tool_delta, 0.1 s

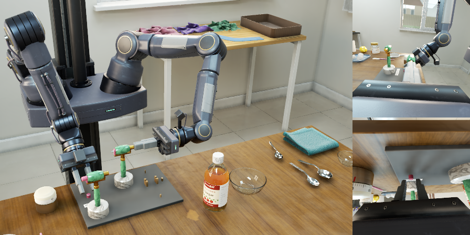R -260 756 1021, 37 70 -62, 86 0 51, 23. L -111 656 1111, -91 0 -42, -42 0 91, 0. Base. Camera 794, 1 45 89, 100 -2 0

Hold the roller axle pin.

R503500510500500500500 L500500500500500500501 B500500500
